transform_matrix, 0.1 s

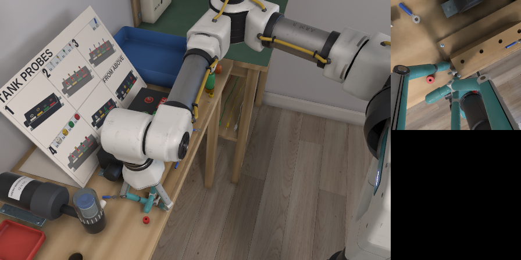R 474 46 24, 0 -17 -99, -75 -66 12, 42, tips 0 -19 200, -38 -22 149, -17 10 200. Base. Camera 204 397 741, 29 -61 -73, -90 -44 1
matrix: 0.665 -0.747 -0.001 0.474 -0.735 -0.655 -0.172 0.046 0.128 0.115 -0.985 0.024; gripper: 0.042; thumb: 0.000 -0.019 0.200; index: -0.038 -0.022 0.149; middle: -0.017 0.010 0.200
base: 0.000 0.000 0.000

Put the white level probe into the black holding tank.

matrix: 0.665 -0.747 -0.001 0.474 -0.736 -0.655 -0.172 0.046 0.127 0.115 -0.985 0.023; gripper: 0.041; thumb: 0.000 -0.018 0.200; index: -0.038 -0.023 0.147; middle: -0.015 0.009 0.200
